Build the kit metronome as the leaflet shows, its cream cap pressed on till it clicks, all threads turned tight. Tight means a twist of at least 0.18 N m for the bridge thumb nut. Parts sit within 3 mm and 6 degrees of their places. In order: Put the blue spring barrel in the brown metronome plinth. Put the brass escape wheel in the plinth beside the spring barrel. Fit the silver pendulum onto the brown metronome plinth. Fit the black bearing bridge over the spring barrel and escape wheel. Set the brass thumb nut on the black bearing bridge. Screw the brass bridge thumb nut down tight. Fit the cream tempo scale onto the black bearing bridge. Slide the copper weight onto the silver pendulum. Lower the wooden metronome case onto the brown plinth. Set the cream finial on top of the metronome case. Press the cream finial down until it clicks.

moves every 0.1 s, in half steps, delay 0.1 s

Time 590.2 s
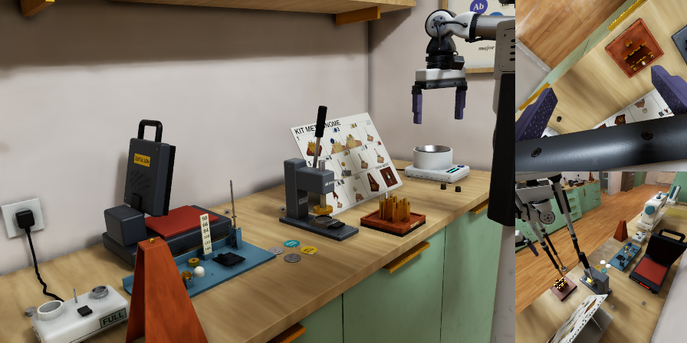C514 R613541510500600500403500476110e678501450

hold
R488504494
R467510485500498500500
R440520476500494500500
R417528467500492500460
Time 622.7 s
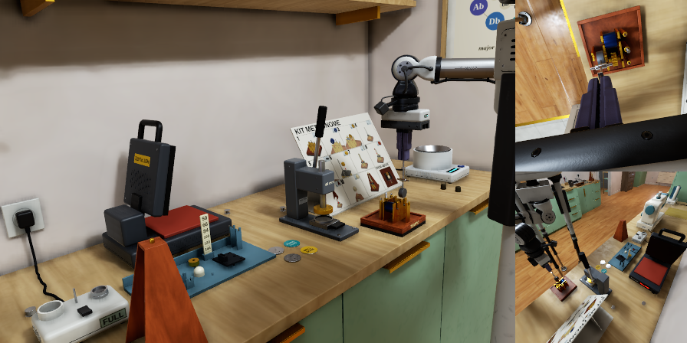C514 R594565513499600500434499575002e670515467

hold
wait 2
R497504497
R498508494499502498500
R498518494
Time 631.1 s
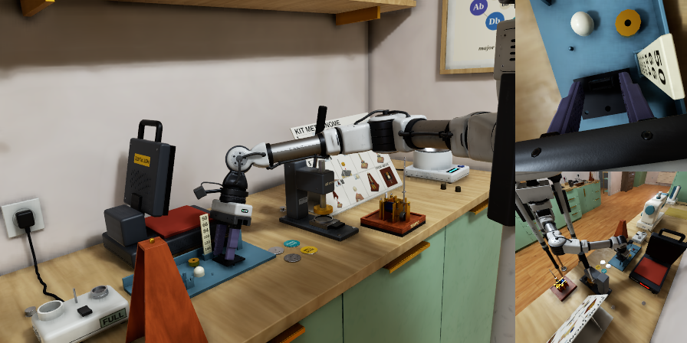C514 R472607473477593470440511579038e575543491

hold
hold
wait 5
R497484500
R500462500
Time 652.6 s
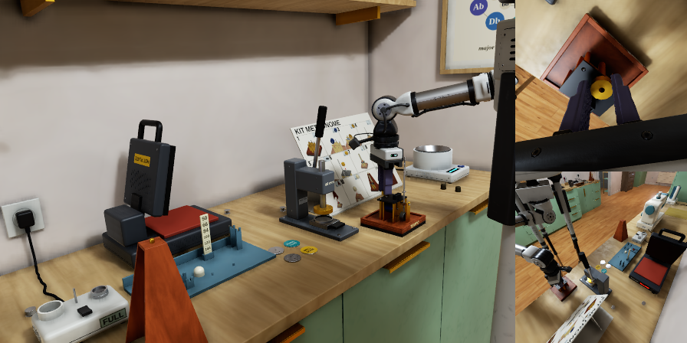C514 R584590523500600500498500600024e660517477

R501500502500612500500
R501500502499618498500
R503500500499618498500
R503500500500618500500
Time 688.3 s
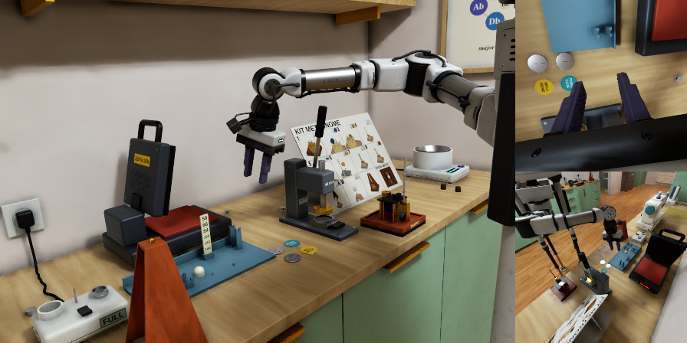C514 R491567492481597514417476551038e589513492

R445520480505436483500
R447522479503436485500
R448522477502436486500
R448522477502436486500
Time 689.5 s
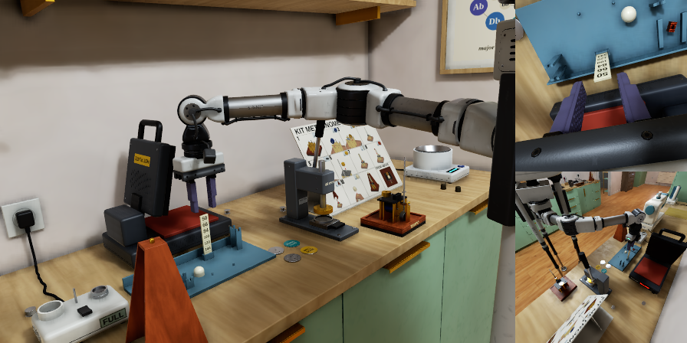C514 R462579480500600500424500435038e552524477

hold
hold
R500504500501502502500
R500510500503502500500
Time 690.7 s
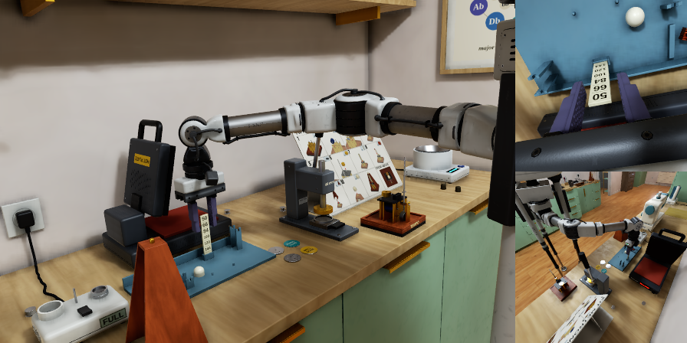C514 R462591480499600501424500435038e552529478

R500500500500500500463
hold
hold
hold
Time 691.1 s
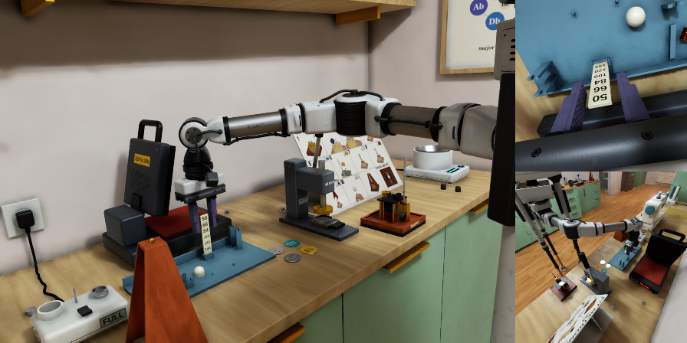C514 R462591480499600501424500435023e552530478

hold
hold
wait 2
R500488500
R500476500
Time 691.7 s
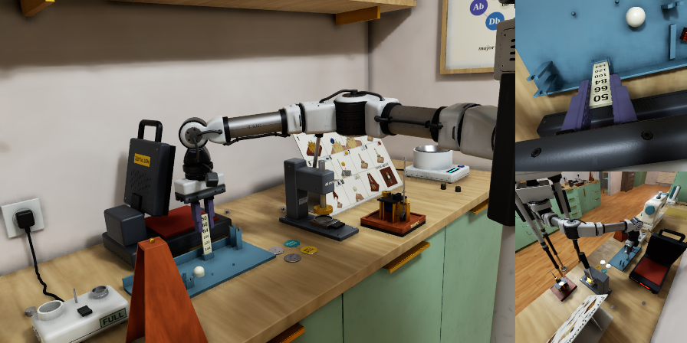C514 R462590480499600501424500435021e552529478

R500466500
R504458502
R522448502497502500500
R546440506496502498500e544458523
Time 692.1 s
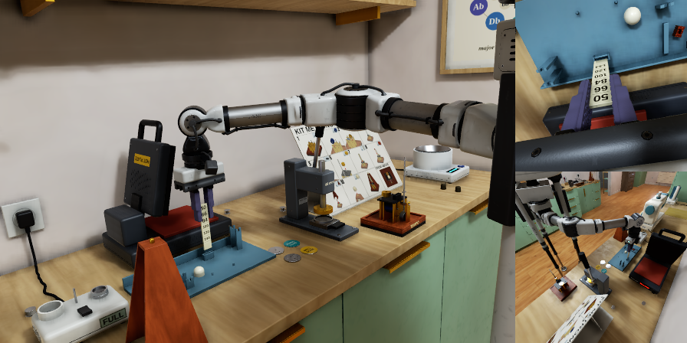C514 R464581480499600501424500435021e554525479

R580440513493502498500e574462541
R603446520492504496500e597468548
R616458530490504498500
R620468535490502498500
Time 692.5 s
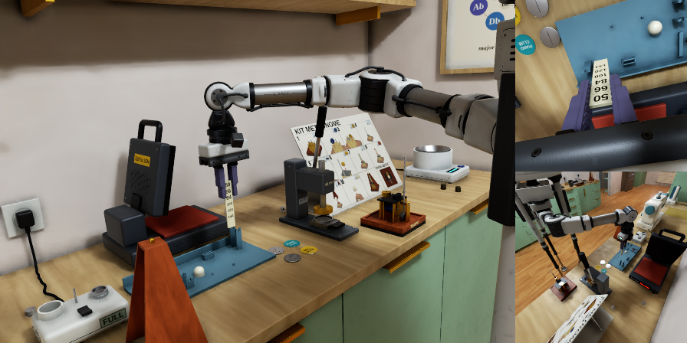C514 R484570484500600496422498437021e573517488

R622478538490500500500
R622482538490500500500
R624486536492500499500
R626486532493500501500
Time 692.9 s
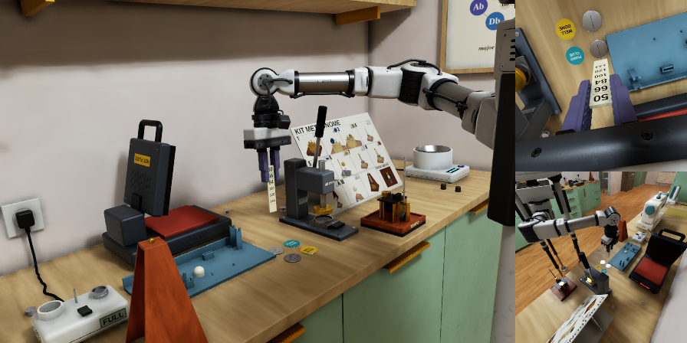C514 R507566491500600490422494438021e593516494

R626486529493500501500
R627488527492500499500
R627490527490498498500
R627492527489498499500
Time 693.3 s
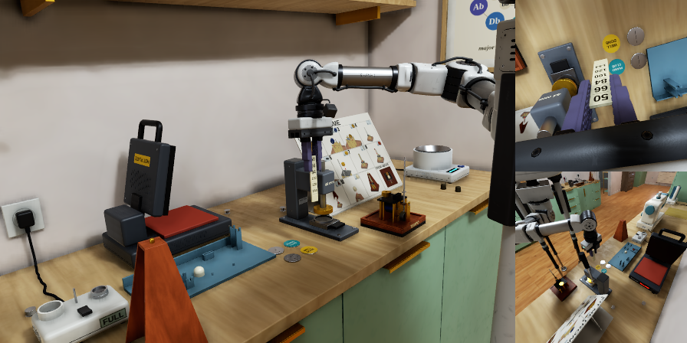C514 R534564497500599485422491438021e619517494

R626494535488498497500
R622496543486498496500e584504471
R618498554483496495500e571480466
R616500561482496494500e554484472
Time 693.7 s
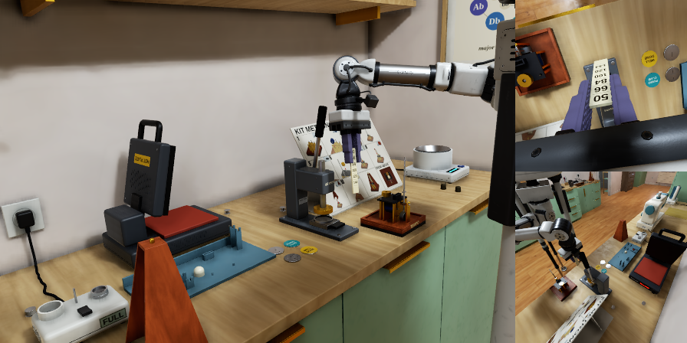C514 R560562504501597476423486438021e641520489

R609500566484498493500e535498482
R601506568484498493500e522488485
R582514560486498496500e508484491
R562520548490500498500e502498499
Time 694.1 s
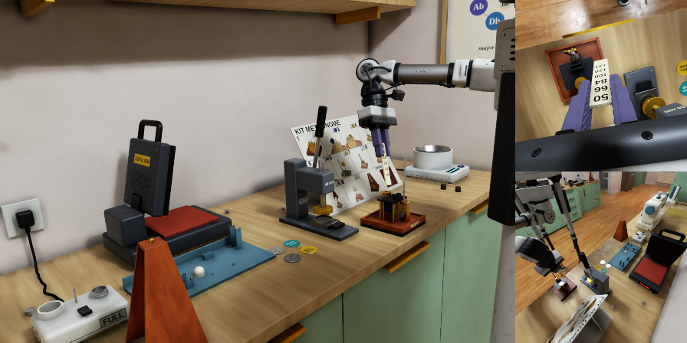C514 R585563520506593463424480439021e650516483

R531526526
R510528510
R500518500
hold
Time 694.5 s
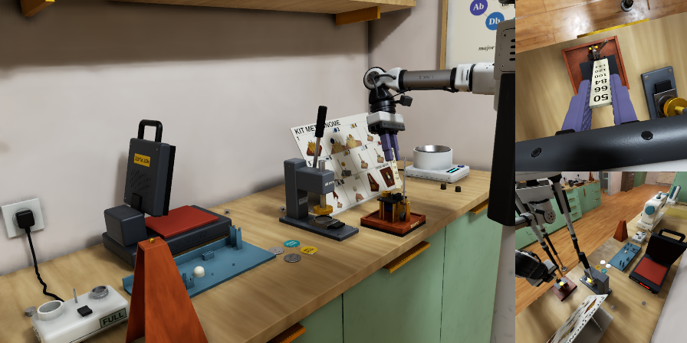C514 R589568523506592461423479439021e650518484

hold
hold
R497508503500498500500
R497514505500494500500
R497514505
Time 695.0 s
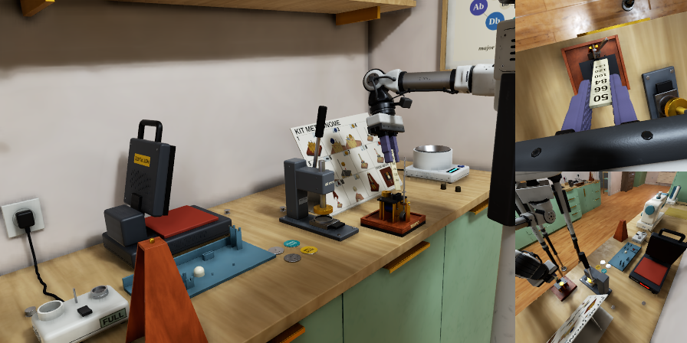C514 R589570524507592461425479438021e649519484

R498510501
R500508500
R500506500
R500504500
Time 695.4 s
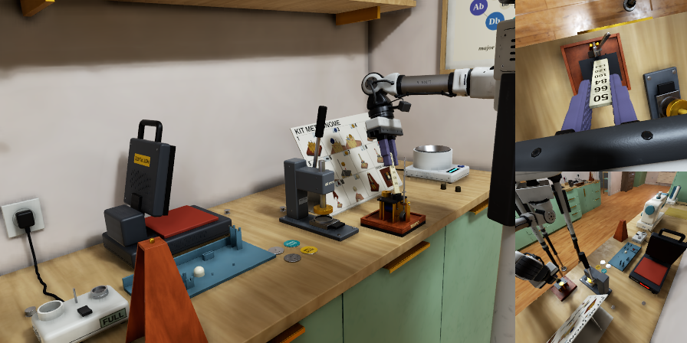C514 R588571524507592461425479437021e649520485

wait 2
R500502500
R500502503
R499502506
R501502507
R501500504501500502500
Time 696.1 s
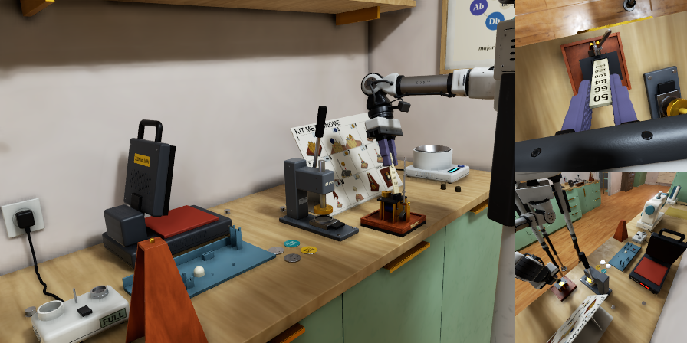C514 R588571524507592461425479437021e649520485

R503500503505500503500
R504500499512500506500
R505500496516502507500
R504500492521502507500
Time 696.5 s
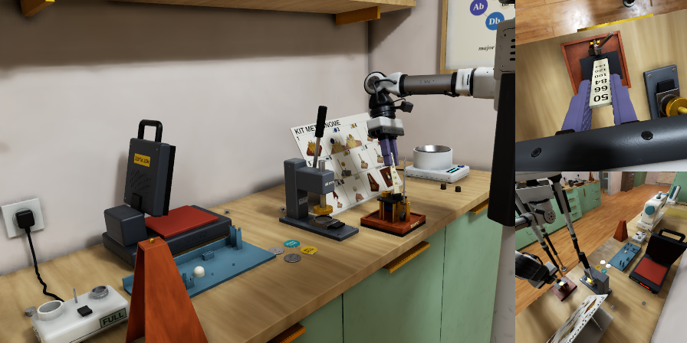C514 R589571524504594466425480437021e653520483

R504500489522500505500
R504500489522500505500
R503502488524500504500
R502504486524500504500
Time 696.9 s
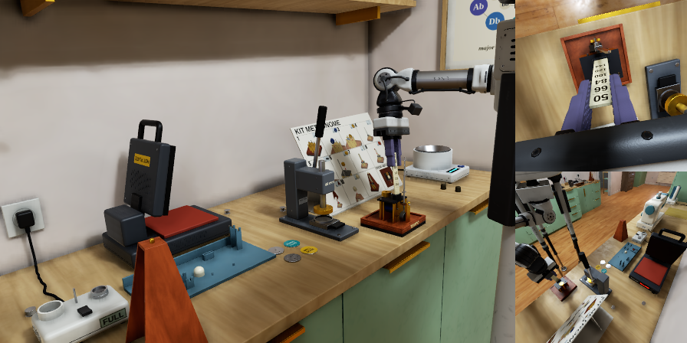C514 R590571521500598479426486435021e659519479

R502506486525500503500
R499508486524498501500
R499510486523498500500
R500512490
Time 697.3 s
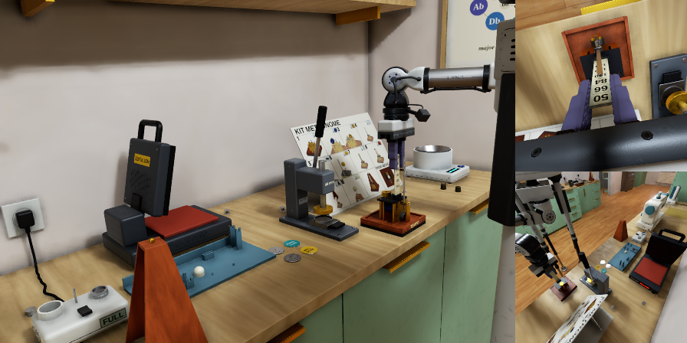C514 R590572517500600499426499433021e667517472

R499510496506500501500
hold
hold
R500500500
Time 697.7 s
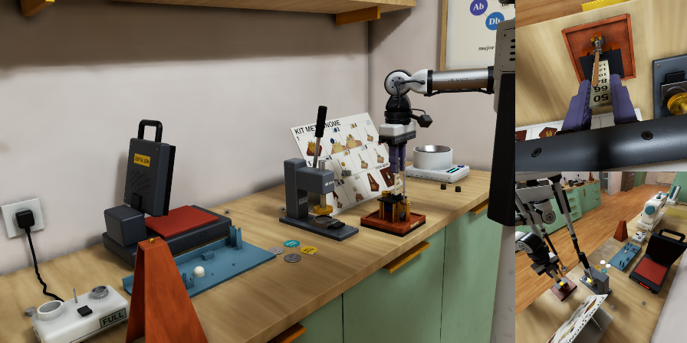C514 R590574517500600501426500433021e667517471

hold
R500500500500500500511
hold
hold
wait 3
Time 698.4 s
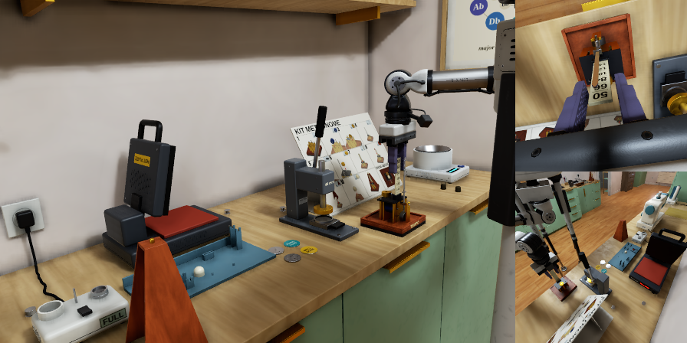C514 R590574517500600501426500433032e667517471

R500498500
R500486500
R500470500
R500456500
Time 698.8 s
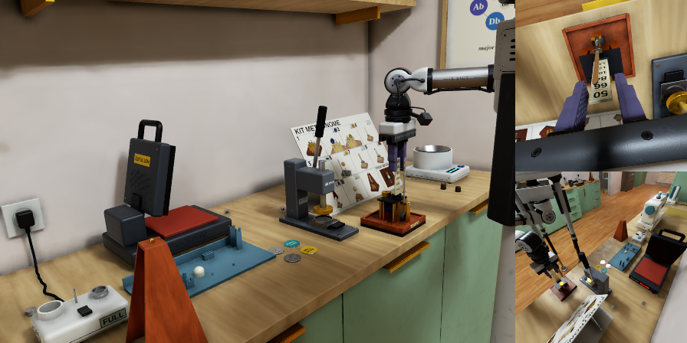C514 R590571517500600501426501433032e667516471

R500452500
R501458502
R500470500
R500484500
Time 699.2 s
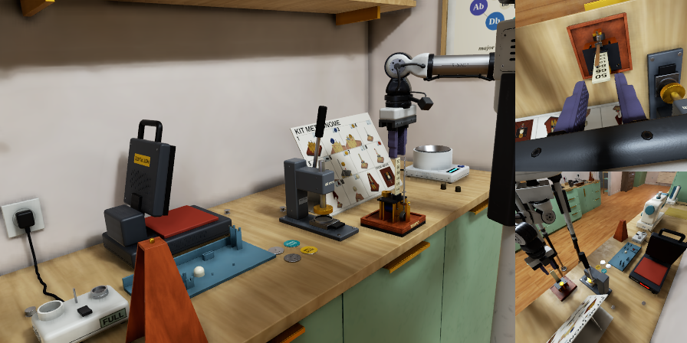C514 R590562517500600501426501433032e667512470

hold
hold
hold
R496500498
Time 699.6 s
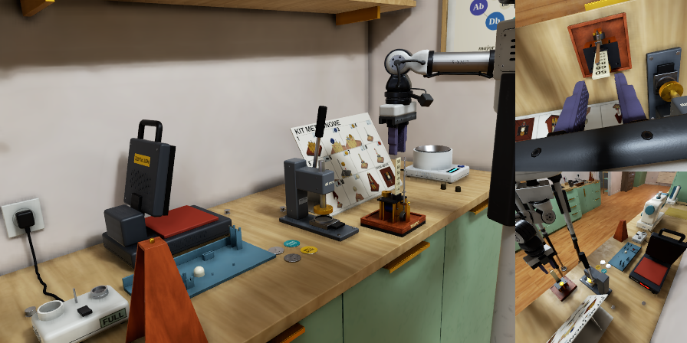C514 R590561517500600501426500433032e667511470

R478496495500508503500
R453492489500516503492e477486516
R425492480498526504500e456476528
R404498470497534505500
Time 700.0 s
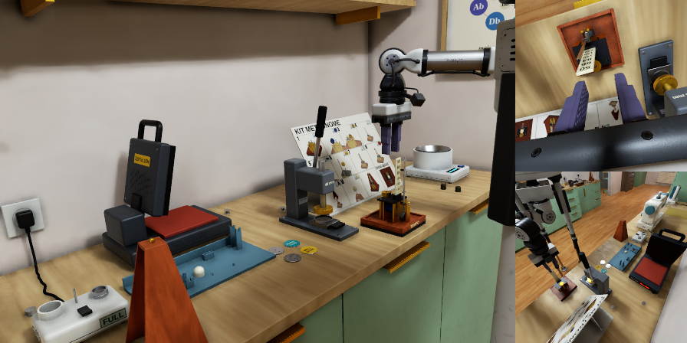C514 R580560515498600501419499442032e661509473

R391508460495538507500
R387518455495538507500
R386524453493540508500
R387528452493540508500
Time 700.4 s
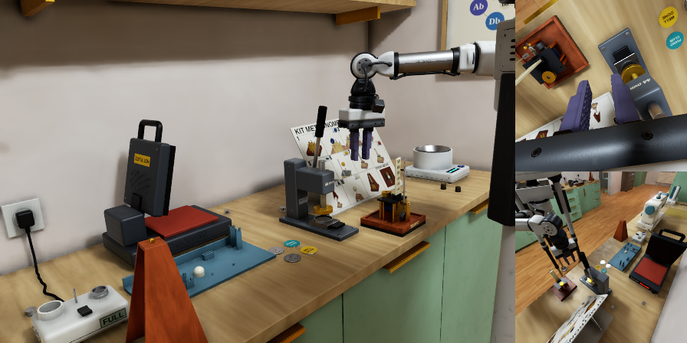C514 R559562507494600499407494463024e651507480

R389532451493540508500e421492533
R389532451492538506500
R389532451491538508500
R389534451491540508500
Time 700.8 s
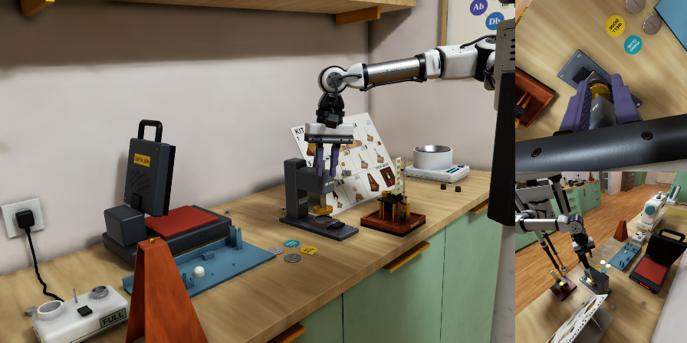C514 R535569496489599496401488492024e633506487

R390536452489540506500
R390536452489538506500
R390536452489538506500
R390534452488538504500
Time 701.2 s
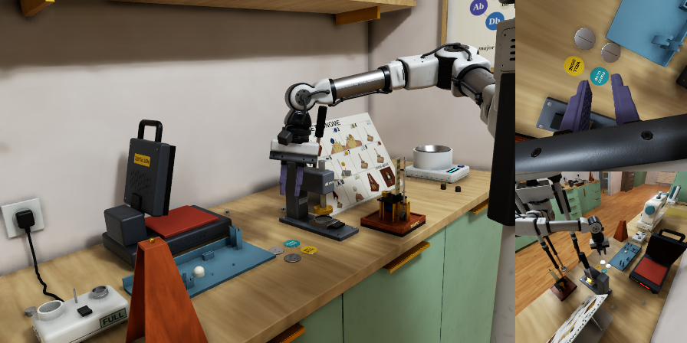C514 R511577486483598492404485522024e613508492

R390534455488538504500
R390536455488538504500
R390538452488538504500
R390536452488538504500
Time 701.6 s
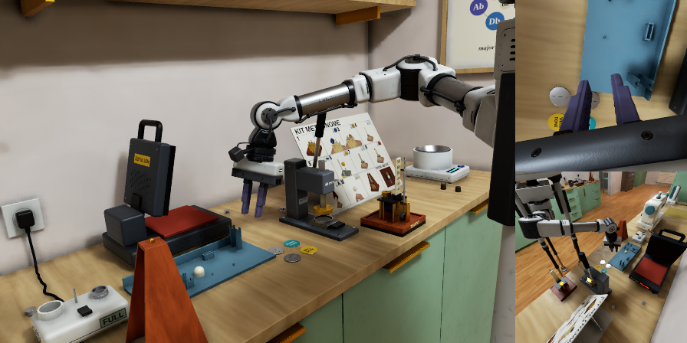C514 R484585475477597488416486552024e586514492

R390536455487538503500e402524474
R390536455487536503500
R390536455487536503500
R391536457485536504500
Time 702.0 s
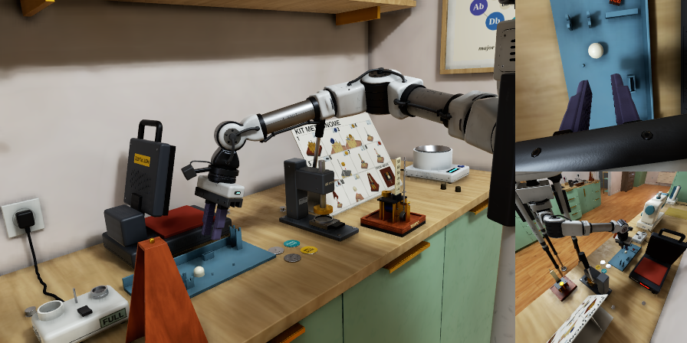C514 R461593465472595486433492574024e564521485

R398534459485534504500
R409530463488532502500
R432522473491524502500
R453514484494516502500
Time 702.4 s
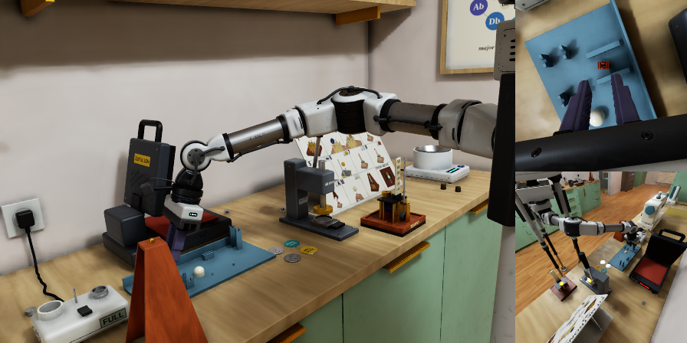C514 R443599457468593483450498587024e551527477

R476506496496508501500
hold
hold
R501500502
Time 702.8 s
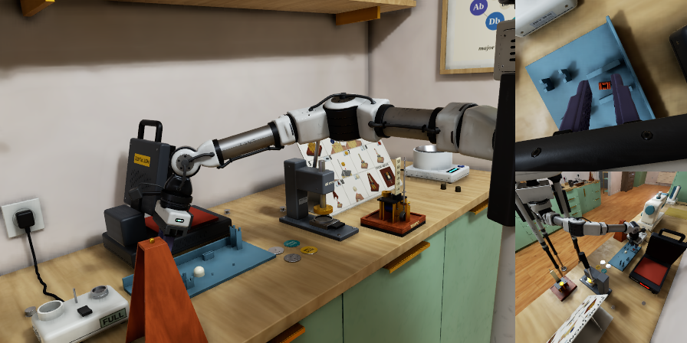C514 R438600456467593482455501589024e546530473

R501502502
R503510503503498500500
R504520505
R503530503
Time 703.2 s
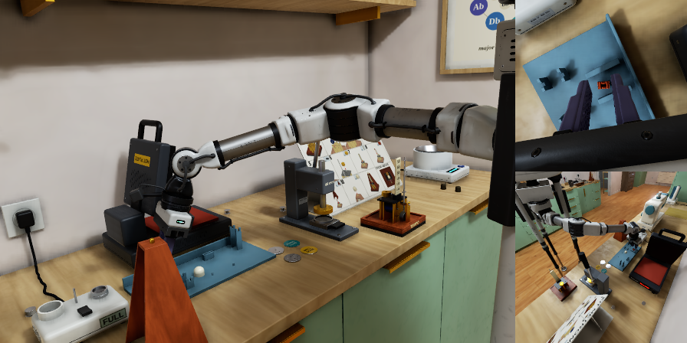C514 R439602456467593483454499589024e546531474

R501534502500498500500
R500530500
R500520500
R500510500
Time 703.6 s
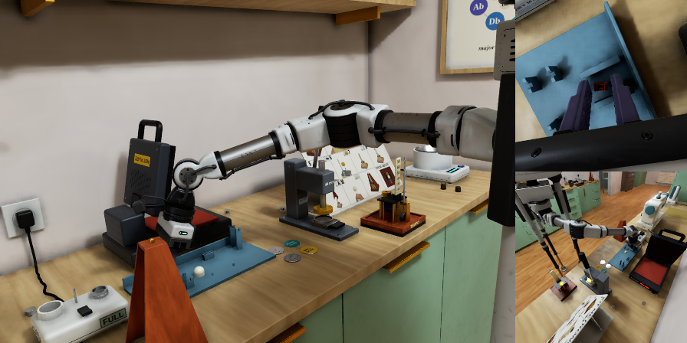C514 R439608457467593483453499588024e546534473

hold
hold
R500500500500500500476
hold
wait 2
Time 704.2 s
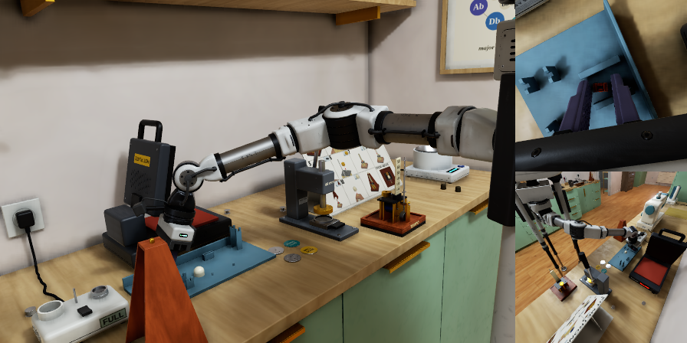C514 R439608457467593483453499588019e546535473

hold
hold
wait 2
R500484500
R503468500500502500500
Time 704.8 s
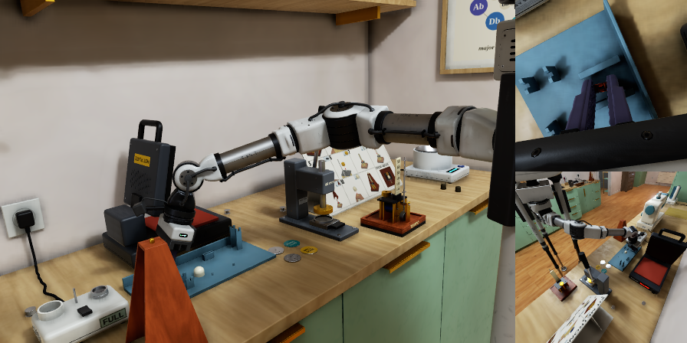C514 R439607457467593483453499588015e546534473

R522458508500506500500
R545456518499512498500
R575458530499518496500
R596460536501522494500
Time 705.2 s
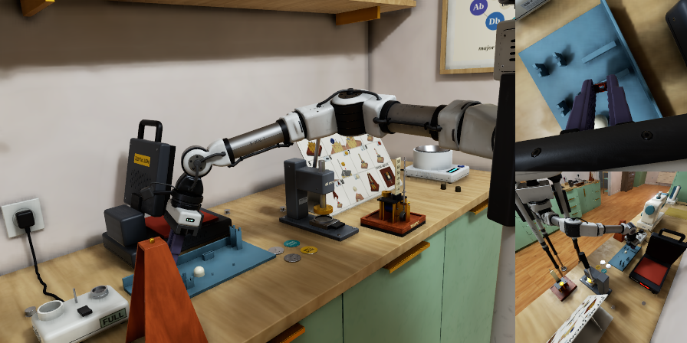C514 R448598460466593486461500592015e555525480

R608464539501526494500
R612466541501528494500e597430535
R612466541499528496500e597430525
R612466541498528494500e602444521
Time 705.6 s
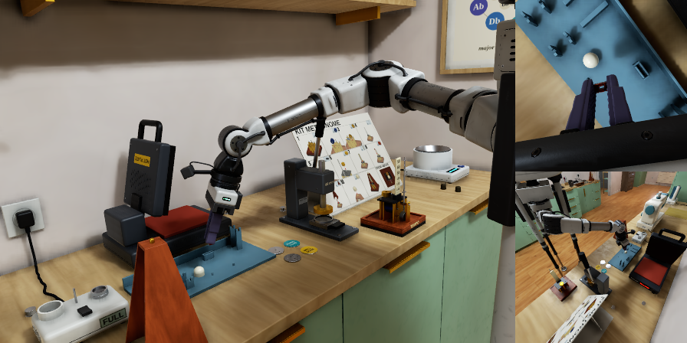C514 R469592467467594493477500597015e570515487

R614466540499528496500e608472523
R613468542500528497500e617498524
R613468542500528497500e620506519
R612468541500528497500e618508510
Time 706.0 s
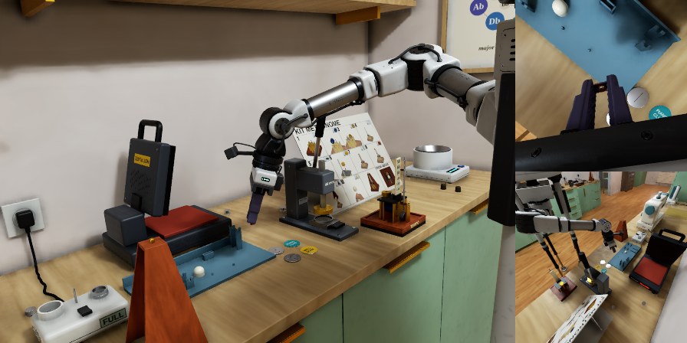C514 R493585476468595499498500600015e594507491

R612466541500528497500e618496497
R611466542502528499500e619508492
R612466544502528499500e619504482
R613468542502528499500e616490469
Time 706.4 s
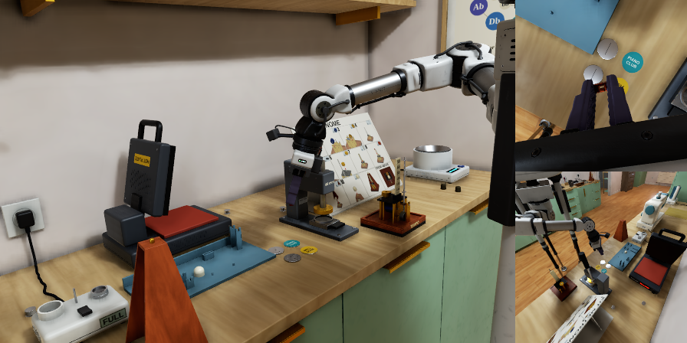C514 R520577485470595507521499598015e626508490

R613468542501528502500
R613466542501528502500
R613466542501528502500e611512447
R611466542501528502500e605530446
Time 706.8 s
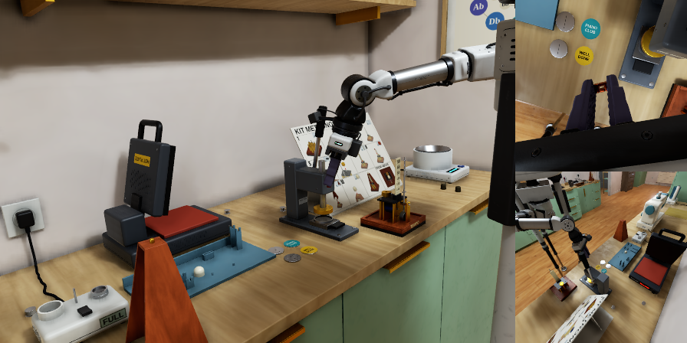C514 R542571493471595514539498592015e645505482

R611466542501528502500e598520437
R612464541501528502500
R611462542503528503500
R609460540503526503500
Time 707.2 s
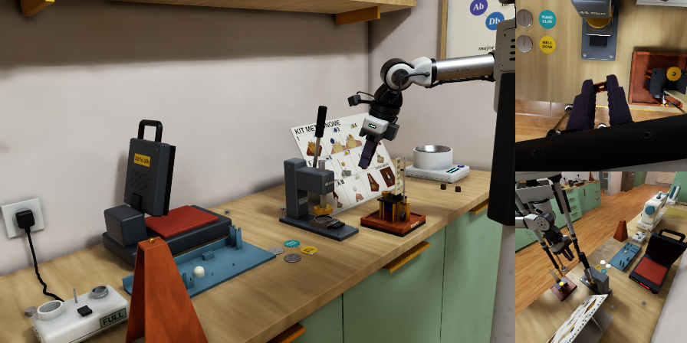C514 R569562502473594522559498581015e671509464

R607460540503526503500
R603462538503526503500
R588474532503522503500
R568490525501516504500
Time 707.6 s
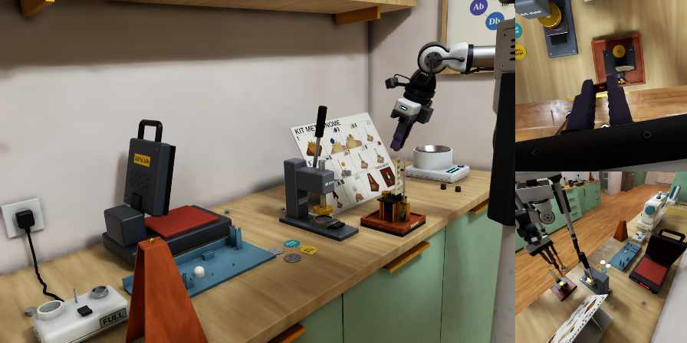C514 R591555510475593528573499569015e683510448

R537508514
R511520504
R500518500
hold
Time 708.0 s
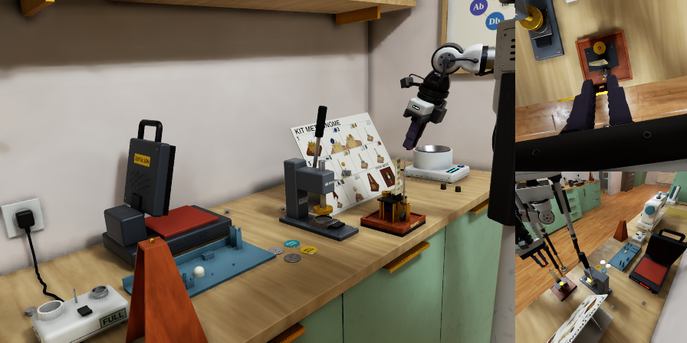C514 R595557512475592529575500566015e685513445

hold
hold
R489502506502502499500
R482506512
R486514511
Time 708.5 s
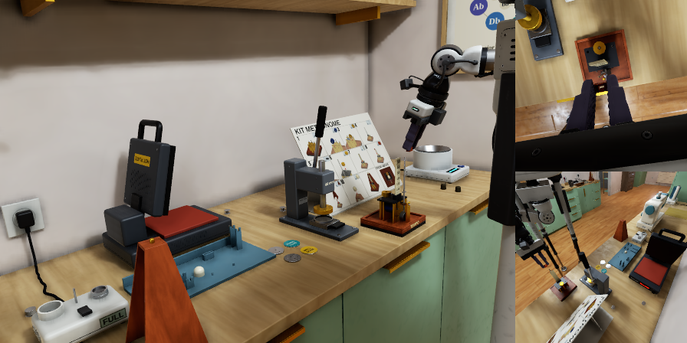C514 R594558512475592529575499566015e684512448

R495520504
R500520500
R500516500
R500510500
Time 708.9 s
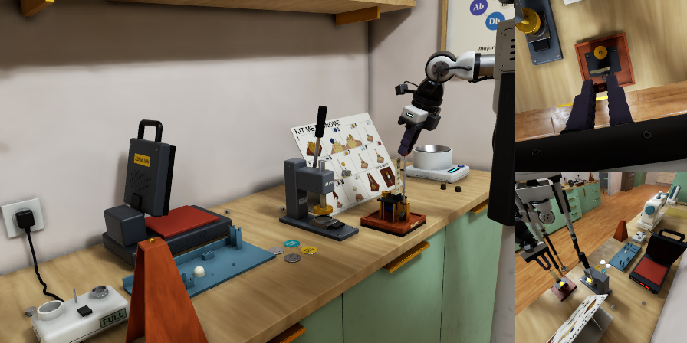C514 R593561513476592530575499566015e684513449

hold
hold
hold
hold
